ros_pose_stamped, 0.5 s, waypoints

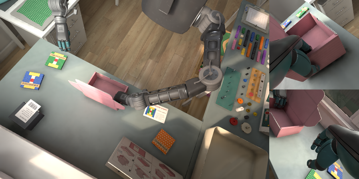R 501 -380 959, 13 10 -99, 78 61 17, 29, tips 15 25 124, 21 69 125, 4 69 125, -13 70 121. L 562 51 828, 1 1 -100, -7 100 1, 4, tips 17 -38 123, 22 -56 124, 4 -56 124, -13 -56 121. Base. Camera 831 167 1814, -36 -8 -93, -53 84 13
right_pose: {position: {x: 0.5006, y: -0.3800, z: 0.9587}, orientation: {x: 0.437, y: 0.895, z: 0.077, w: 0.038}}
right_gripper: {position: 0.0295}
right_thumb: {thumb_x: 0.0150, thumb_y: 0.0247, thumb_z: 0.1241}
right_index: {index_x: 0.0212, index_y: 0.0692, index_z: 0.1252}
right_middle: {middle_x: 0.0040, middle_y: 0.0692, middle_z: 0.1253}
right_ring: {ring_x: -0.0128, ring_y: 0.0699, ring_z: 0.1213}
left_pose: {position: {x: 0.5619, y: 0.0508, z: 0.8278}, orientation: {x: -0.034, y: 0.999, z: 0.006, w: 0.003}}
left_gripper: {position: 0.0036}
left_thumb: {thumb_x: 0.0168, thumb_y: -0.0378, thumb_z: 0.1230}
left_index: {index_x: 0.0223, index_y: -0.0565, index_z: 0.1235}
left_middle: {middle_x: 0.0044, middle_y: -0.0563, middle_z: 0.1235}
left_ring: {ring_x: -0.0127, ring_y: -0.0556, ring_z: 0.1211}
base: {forward: 0.0000, left: 0.0000, turn_left: 0.000}

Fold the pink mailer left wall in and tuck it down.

right_pose: {position: {x: 0.5004, y: -0.3789, z: 0.9578}, orientation: {x: 0.437, y: 0.895, z: 0.075, w: 0.037}}
right_gripper: {position: 0.0294}
right_thumb: {thumb_x: 0.0151, thumb_y: 0.0247, thumb_z: 0.1241}
right_index: {index_x: 0.0212, index_y: 0.0685, index_z: 0.1252}
right_middle: {middle_x: 0.0040, middle_y: 0.0686, middle_z: 0.1255}
left_pose: {position: {x: 0.5663, y: 0.0554, z: 0.8090}, orientation: {x: -0.026, y: 1.000, z: 0.007, w: 0.004}}
left_gripper: {position: 0.0000}
left_thumb: {thumb_x: 0.0178, thumb_y: -0.0640, thumb_z: 0.1110}
left_index: {index_x: 0.0204, index_y: -0.0414, index_z: 0.1168}
left_middle: {middle_x: 0.0047, middle_y: -0.0503, middle_z: 0.1202}
left_ring: {ring_x: -0.0120, ring_y: -0.0525, ring_z: 0.1198}
base: {forward: 0.0001, left: 0.0000, turn_left: 0.000}
